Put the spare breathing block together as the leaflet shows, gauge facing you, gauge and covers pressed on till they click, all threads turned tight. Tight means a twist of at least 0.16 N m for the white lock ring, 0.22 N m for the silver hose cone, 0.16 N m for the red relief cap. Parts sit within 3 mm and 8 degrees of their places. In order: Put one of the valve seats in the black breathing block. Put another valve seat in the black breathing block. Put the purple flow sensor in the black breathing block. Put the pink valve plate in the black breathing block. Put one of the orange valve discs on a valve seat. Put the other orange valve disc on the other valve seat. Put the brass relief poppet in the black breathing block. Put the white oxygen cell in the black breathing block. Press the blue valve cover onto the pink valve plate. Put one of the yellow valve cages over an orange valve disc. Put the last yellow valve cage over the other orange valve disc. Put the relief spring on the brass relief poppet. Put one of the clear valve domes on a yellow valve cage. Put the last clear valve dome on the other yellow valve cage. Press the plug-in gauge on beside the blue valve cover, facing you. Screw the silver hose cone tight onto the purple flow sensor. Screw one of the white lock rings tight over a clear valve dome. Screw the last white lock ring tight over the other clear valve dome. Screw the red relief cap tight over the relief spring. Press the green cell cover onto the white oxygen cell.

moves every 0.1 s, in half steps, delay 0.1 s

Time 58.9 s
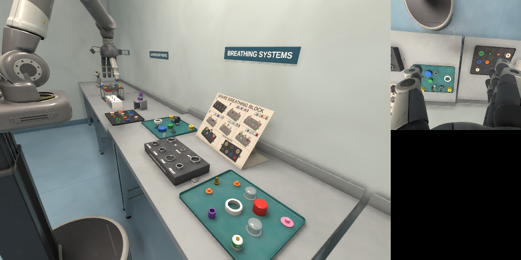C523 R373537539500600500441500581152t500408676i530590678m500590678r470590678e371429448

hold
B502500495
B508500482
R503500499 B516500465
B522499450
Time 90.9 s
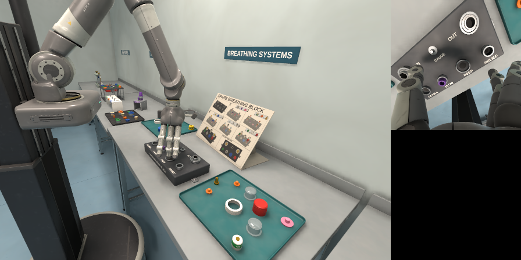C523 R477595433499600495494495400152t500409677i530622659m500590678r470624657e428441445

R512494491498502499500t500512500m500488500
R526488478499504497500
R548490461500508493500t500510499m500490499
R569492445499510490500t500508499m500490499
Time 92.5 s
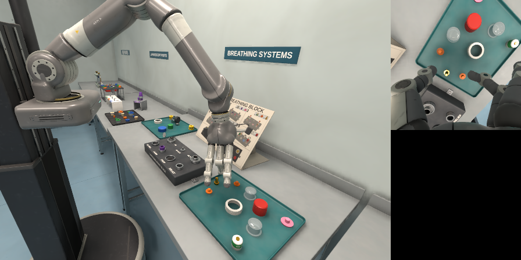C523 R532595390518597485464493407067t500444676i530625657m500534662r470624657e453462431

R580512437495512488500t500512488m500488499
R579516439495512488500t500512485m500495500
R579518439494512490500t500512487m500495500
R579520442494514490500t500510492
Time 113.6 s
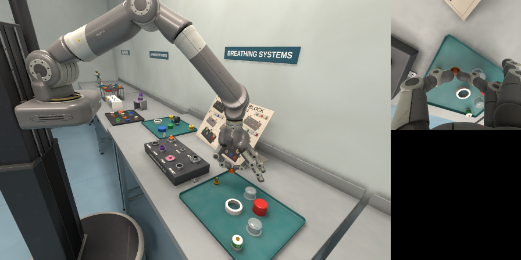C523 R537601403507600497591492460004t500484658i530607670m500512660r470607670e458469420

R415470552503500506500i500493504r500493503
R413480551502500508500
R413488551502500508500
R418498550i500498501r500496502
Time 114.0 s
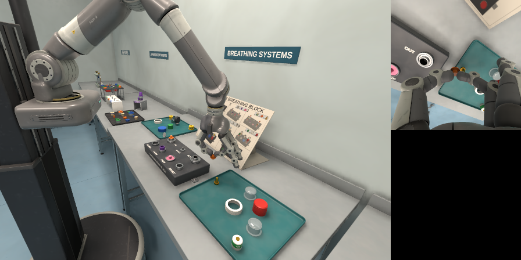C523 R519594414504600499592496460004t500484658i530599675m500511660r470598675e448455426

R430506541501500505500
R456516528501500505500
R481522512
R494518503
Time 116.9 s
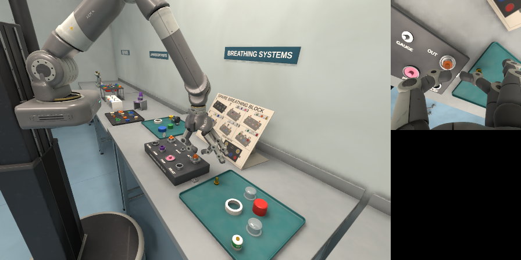C523 R508596419506600497591493460016t500479658i530611667m500518660r470611667e443450429

R530492469i500509493r500507494
R518496480i500506495r500503497
Rr500505496
hold
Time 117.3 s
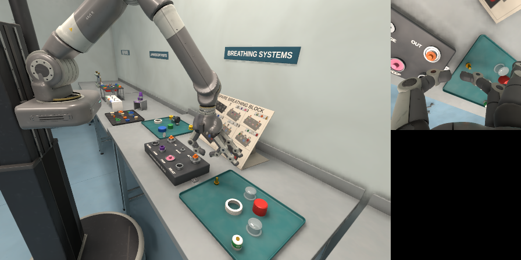C523 R515594411506600497592494460017t500479658i530624658m500519660r470620661e445452425

R500500500r500503497
hold
hold
Rt500492508m500508507
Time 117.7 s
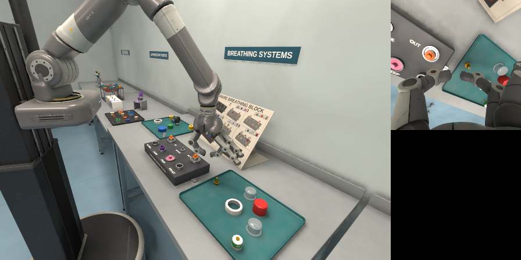C523 R515594411506600497591493460017t500479658i530625657m500519660r470624657e446452425

Rt500473518m500530518
Rt500446520m500549519
Rt500443511m500556510
Rt500458502
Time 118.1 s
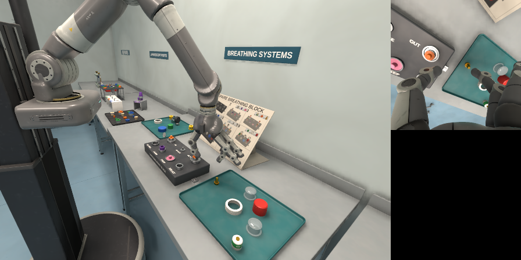C523 R515594411506600497591493460090t500444679i530625657m500557681r470624657e446452425

Rt500476496m500524496
Rt500487496m500511497
hold
R500498500t500500499m500496500
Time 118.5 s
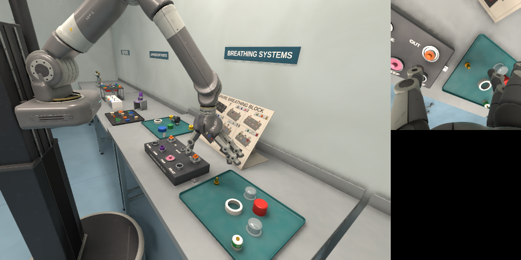C523 R515594411506600497591493460152t500410677i530625657m500589678r470624657e446452425

R503492499500498500500t500510499m500488500
R504488498500494500500t500511500m500488500
R507488492499486502500t500510499m500489499
R510490487499480502500t500508500m500489500
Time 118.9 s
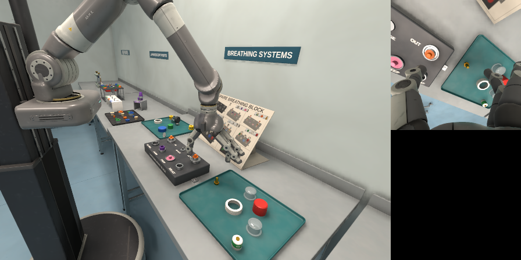C523 R516592411506600497593493463135t500419676i530625657m500577678r470624657e445451424

R512494486502476501500t500507500m500488500
R512498486502474501500t500506500m500488500
R512500484500474500500t500507499m500488500
R512502486500474500500t500507499m500488500
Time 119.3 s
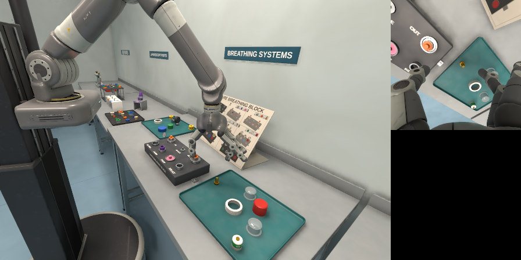C523 R518591407505600499598494481112t500427677i530625657m500563678r470624657e446452420

R514506487501476503500t500508499m500488500
R512508486501478503500t500509500m500488500
R511510488500478500500t500509500m500488500
R511510488500478500500t500510500m500488500
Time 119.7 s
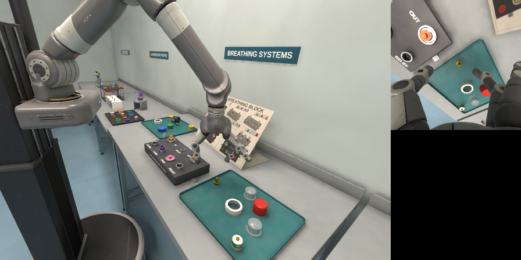C523 R521593404504600500600496502086t500437676i530625657m500547678r470624657e448455414

R510510490500478500500t500510500m500488500
R509514489500482500500t500510500m500488500
R508514491500484500500t500509500m500488500
R507516492500486500500t500512500m500488500
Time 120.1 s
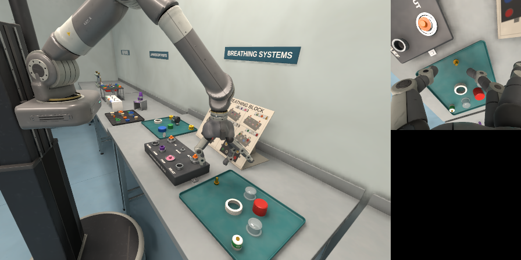C523 R523596402504600501598496517061t500448676i530625657m500532678r470624657e450458411

R507518492500488500500t500512500m500489500
R506516494500490500500t500512500m500495500
R505516496500490500500t500512500m500496500
R502518497500492500500t500512500
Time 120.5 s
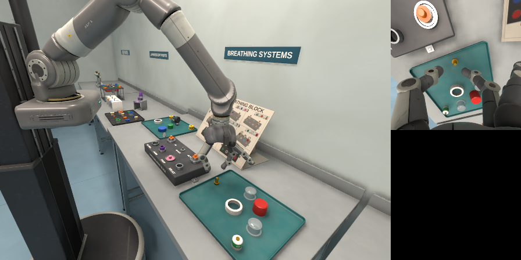C523 R525600401503600501597496526038t500462676i530625657m500523678r470624657e452461409

R502520497500496500500t500512500
R503518499500498500500t500502500m500498500
R500518500t500502499i500497502m500494498r500497503
R500516500t500504500i500500499m500501500r500501500
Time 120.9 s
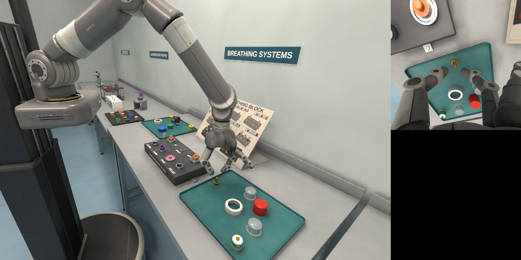C523 R525603400503600501596497528028t500470676i530625657m500521678r470624657e454464408

R500510500t500505500i500501499m500502500
R500506500r500501499
Rt500501500m500499500
Rt500503499i500497503m500494498r500499501
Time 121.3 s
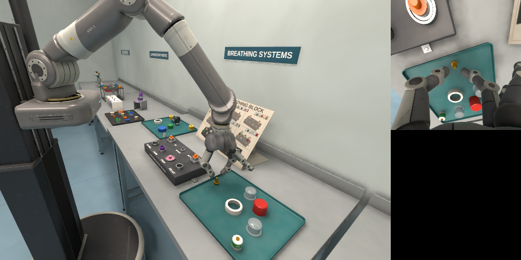C523 R525606400503600501596497528024t500474676i530625656m500521678r470624658e455465408

Rt500501500i500499501m500498500r500501499
Rt500505499i500496503m500496499r500499500
R500500500t500501500i500501499m500504501r500502498
R500506500r500504497
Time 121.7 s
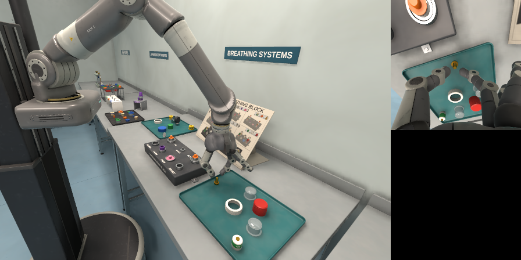C523 R525606400503600501596496528018t500477675i530622659m500518677r470620661e455465408

R500514500r500503497
R500522500r500503497
R500526500
R500520500
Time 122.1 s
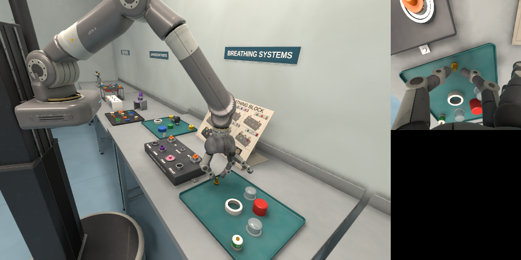C523 R525610400503600501596497528022t500476675i530624657m500521678r470624657e457468408

R500512500
R500506500
hold
hold
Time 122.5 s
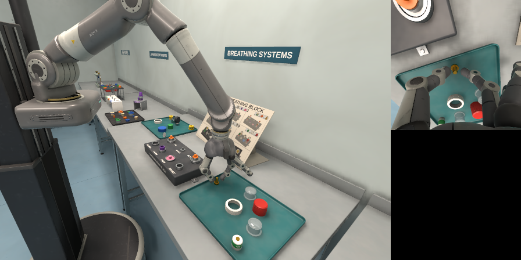C523 R525612400503600501596497528022t500476675i530624657m500521678r470625657e457469408

hold
Rt500504500m500496500
R500502500
Rm500496500
Rt500504500m500496500
Rt500504500m500496500
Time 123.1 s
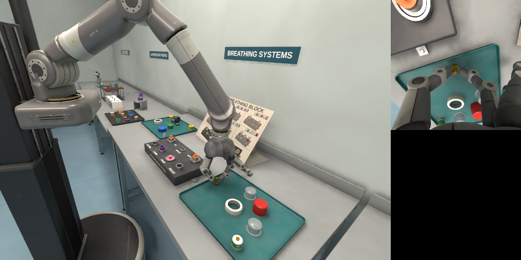C523 R525612400503600501596497528014t500480675i530624657m500517678r470625657e458469408

Rm500496500
Rt500504500m500495500
R500496500t500501500m500497499r500499501
R498482499t500504499i500496504m500493497r500495504
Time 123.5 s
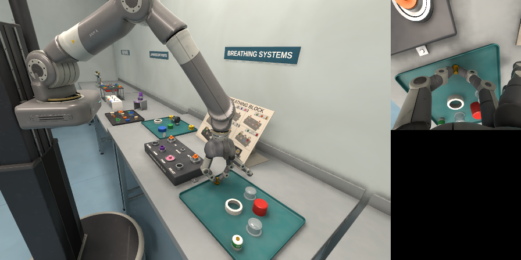C523 R525612400503600501596496528009t500482676i530624657m500515679r470625657e457469408

R496466500t500506497i500493506m500489495r500493506
R476442505500504500500i500493506r500492506
R454428513500508500500t500508497i500492506m500489496r500492506
R430432518500514500500i500492506r500492506
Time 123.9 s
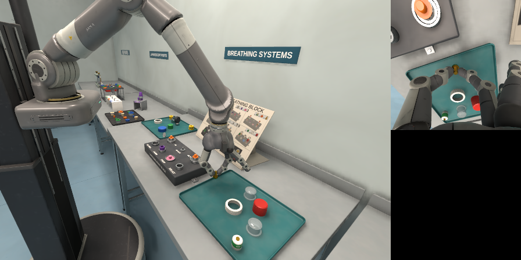C523 R522603401504600501597496526007t500483675i530618663m500514678r470617663e454463408

R414448522499518502500i500492506r500492505
R403466525501520503500i500492505r500492505
R400478526501520503500i500492505m500488495r500492505
R406492522499518502500r500492505
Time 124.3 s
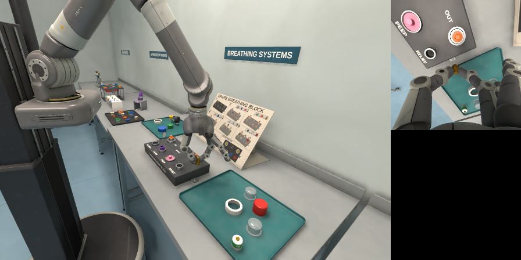C523 R502592406504600501599496512007t500484675i530608670m500514678r470607669e440447413

R419504520499514502500i500494503r500492505
R448516514501510503500r500492504
R475520507i500496502
R492516502502502501500i500495502
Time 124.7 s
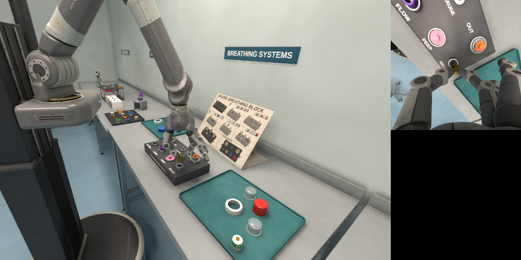C523 R487594409504600500600496503007t500483675i530601674m500514678r470598675e433441416

R499508502r500498501
R500502500
Ri500497501
hold
hold
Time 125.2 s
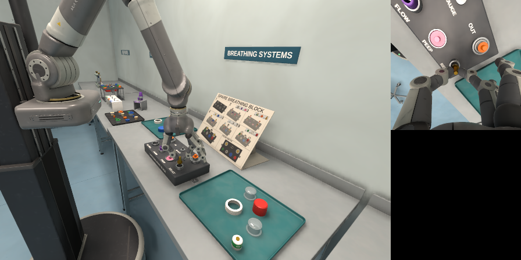C523 R487595410504600501600496502007t500483675i530595676m500514678r470595676e434442416

R497506501499500497500
R496512500499500495500
R497518501500500496500
R500520500
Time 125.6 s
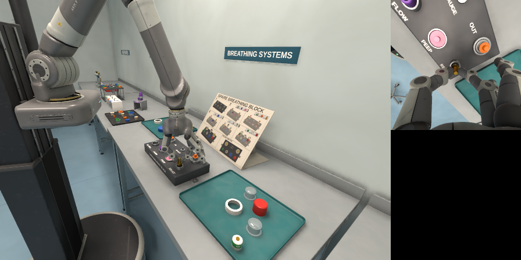C523 R486597410506600500600494502007t500483675i530594676m500514678r470595676e435442416

R501518498
R500512500
hold
hold
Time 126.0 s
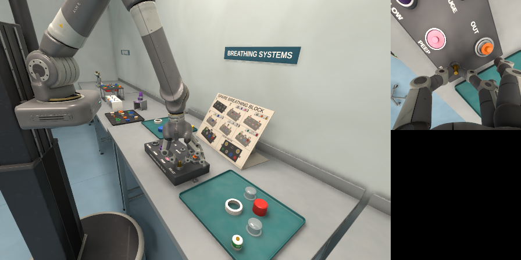C523 R486601410506600500600494502007t500483675i530594676m500514678r470595676e437444415

R500500500
hold
Rt500505498m500491496
R500500500t500502499m500497499
R500502500t500499500m500501500
Rt500498500m500502500
R500498500t500497500m500503500
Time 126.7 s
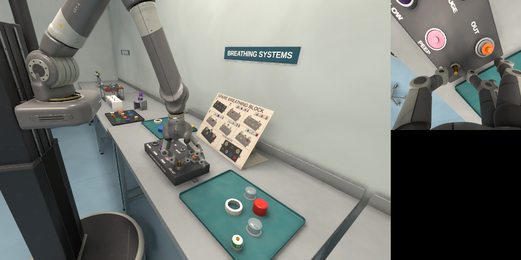C523 R486601410506600501600494502009t500482675i530594676m500515678r470595676e437444415

R500482500t500496500m500504500
R503468495500502500500t500488500i500514493m500512500r500514492
R518464469500514500500t500488500i500517491m500512500r500519489
R537470440500528500500i500520488r500523485
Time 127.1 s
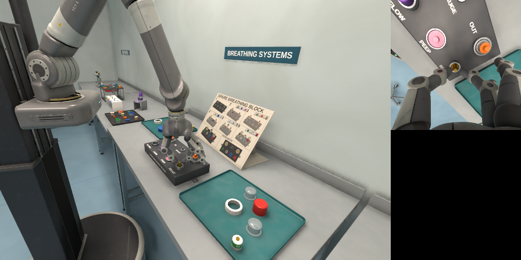C523 R487597409506600500600494502019t500478676i530597675m500520678r470598675e435442415

R549482422499536502500i500517488r500517488
R553492415501540503500i500513490r500511492
R554498414502542501500i500508493r500506495
R554500409500542500500i500504496
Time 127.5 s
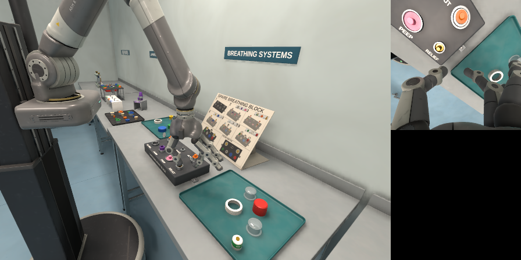C523 R496593394505600499597495476037t500469676i530620661m500529678r470622659e437444412

R553502411500542500500i500502498
R554502414500540500500r500504496
R555504412498540499500i500501500r500503497
R555508412498542499500i500501500
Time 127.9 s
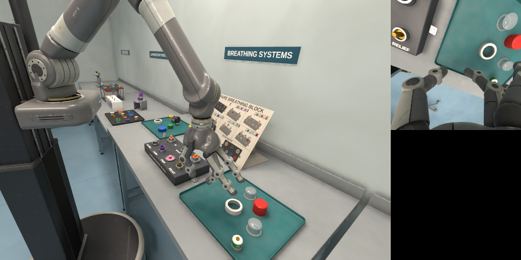C523 R510593372504600498582496443038t500468676i530624657m500529678r470621660e447456404

R554510414500542500500
R554512414500540500500r500503497
R553516411498540499500
R551522414498540499500r500503497
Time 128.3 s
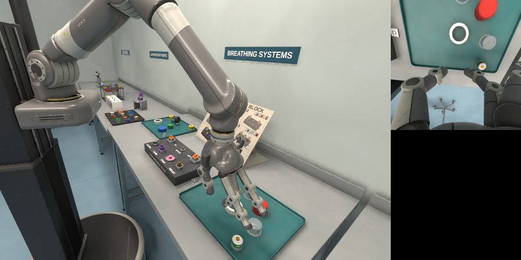C523 R522596352502600497560497420038t500468676i530625657m500529678r470619662e456471398

R546528425501536498500r500503497
R538532439501530498500r500503497
R524530463499518497500r500507494
R511526485
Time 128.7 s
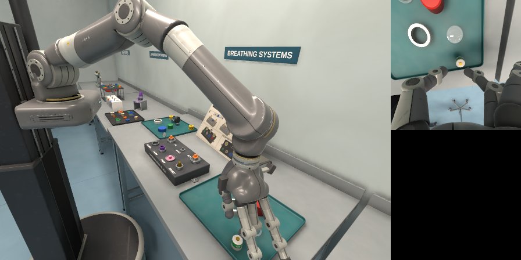C523 R531601338500600498539498408038t500468676i530625657m500529678r470617663e461485391

R504518498r500508493
R500508500498500499500r500503497
hold
hold
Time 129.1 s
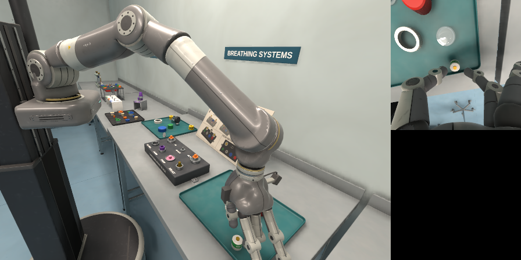C523 R533605336501600497536497407038t500468676i530625657m500529678r470625657e462489389

hold
R500508500
R500516500
R500526500
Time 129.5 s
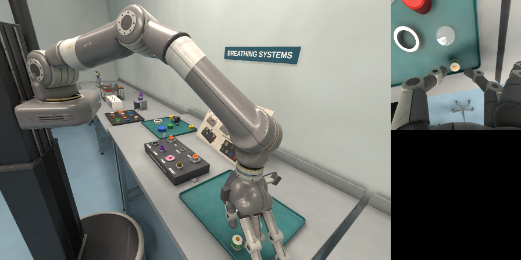C523 R532606336501600497537496407038t500468676i530625657m500529678r470625657e462489390

R499530502
R499524502
R500516500
hold
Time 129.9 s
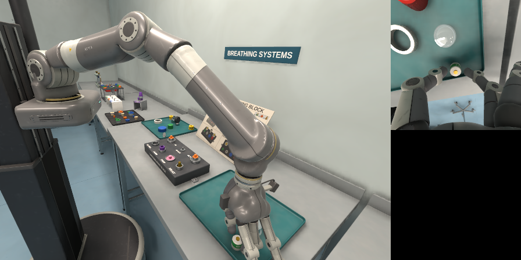C523 R532612336501600497537497407038t500468676i530625657m500529678r470625657e463493389

hold
R500498500
hold
Rt500503500m500496500
R500500500t500504500m500495500
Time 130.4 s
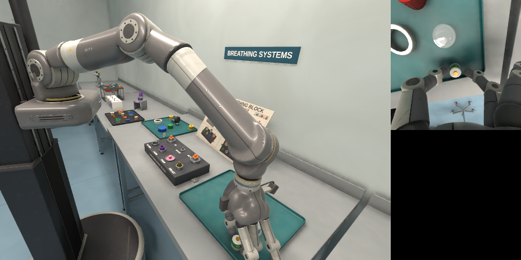C523 R532613336501600497537496407038t500468676i530625657m500529678r470625657e463494389

R500502500m500495500
Rt500504500m500495500
Rt500504500m500495500
Rt500504500m500495500
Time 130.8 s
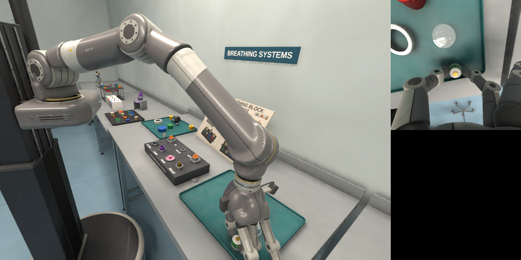C523 R532613336501600497537497407027t500473675i530625657m500523678r470625657e463494389

Rt500499500m500499499
Rt500502499i500499501m500495498r500498502
R500496500t500505498i500495504m500490496r500493506
R499484502t500508498i500491508m500489496r500493506
R496468507r500492506
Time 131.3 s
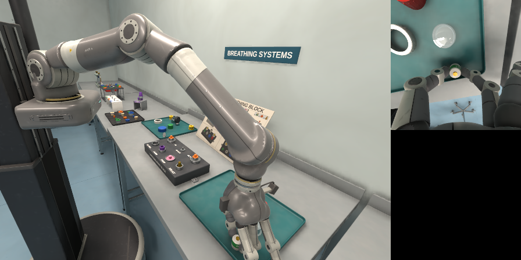C523 R532613336501600497537497407024t500473675i530623658m500521678r470623659e463494389

R480454530500504500500i500492506r500492506
R464448555500506500500i500492506m500490497r500492506
R452454576500506500500i500492506r500492505
R445466584499508502500i500492505r500492505
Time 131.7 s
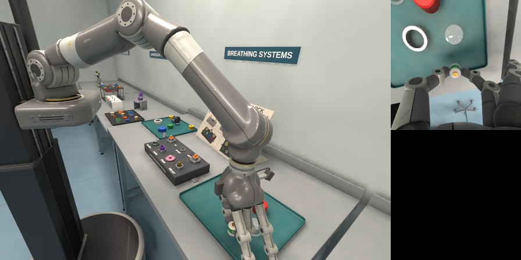C523 R527602344502600497534496406023t500474675i530612667m500521677r470612667e459476398

R444474586501510503500i500496502r500492505
R443478587501508503500i500499501r500492505
R442480589501508503500i500496502r500492504
R442484589502510501500
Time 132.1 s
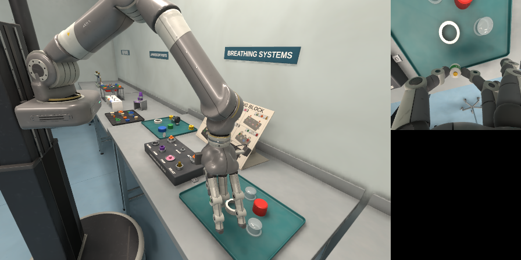C523 R516597361502600496528496404023t500474675i530607671m500521678r470603672e454464408

R445486588502510501500i500497501r500496502
R443488587501508503500i500497501r500496502
R443488587501508503500i500496502r500497501
R443490587501508503500i500495503e461460544
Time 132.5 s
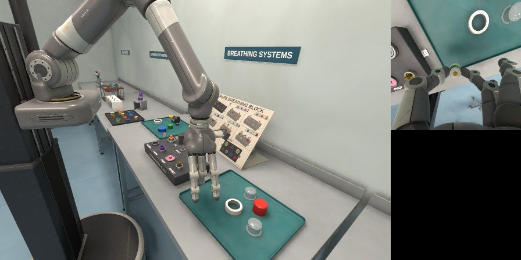C523 R503594380501600497521496402023t500475675i530602673m500521678r470597676e446452420

R443492587500508500500
R445492588500508500500
R444492590501510503500
R444494590501510503500
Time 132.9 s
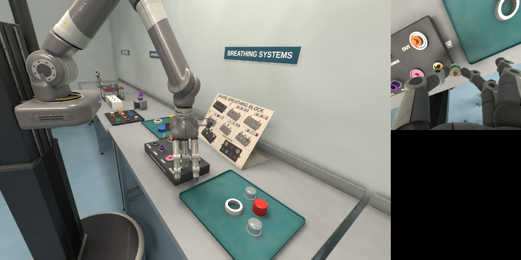C523 R490592400502600496515496401023t500475675i530597676m500521678r470594676e437444430

R443496587502508501500
R443496587502508501500
R443498587500508500500
R442500589499508502500
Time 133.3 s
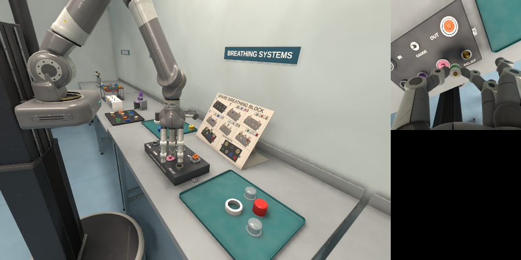C523 R477591420501600497508497400023t500475675i530597676m500521678r470595676e427439440

R442500589501510503500
R443502587502510501500
R443506587500508500500
R446508586500508500500
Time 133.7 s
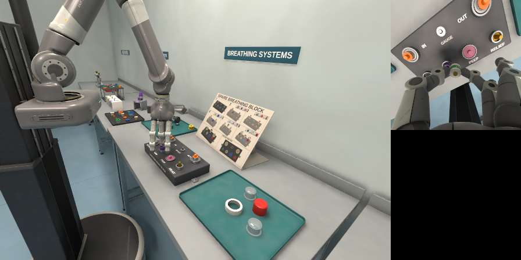C523 R465591439500600496500496400023t500475675i530597676m500521678r470595676e417436450

R450512580502508501500
R455516566502506501500
R472520541502504501500
R488522521
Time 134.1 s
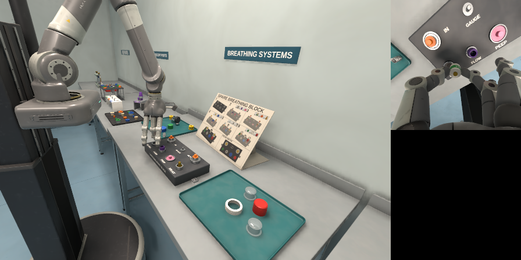C523 R453594456500600496494496400023t500475675i530597676m500521678r470595676e410436459

R496516507
R500506500
hold
R500500500
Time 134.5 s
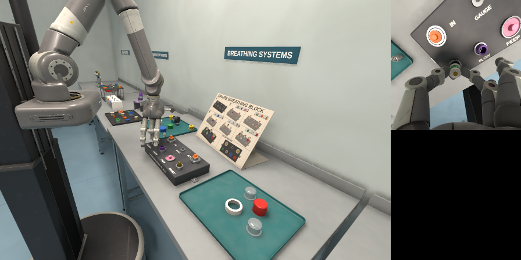C523 R451597459500600497494497400023t500475675i530597676m500521678r470595676e411438461

hold
hold
R501506498501500498500
R501512498504500498500
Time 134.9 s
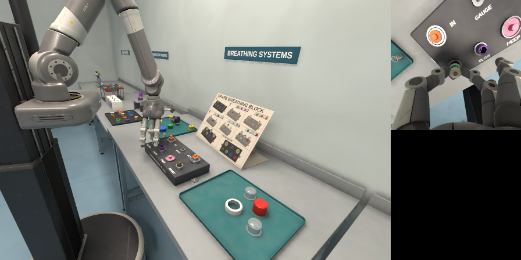C523 R451597459500600497494497400023t500475675i530597676m500521678r470595676e412438461

R500518500
R498518499
R500516500
R500510500
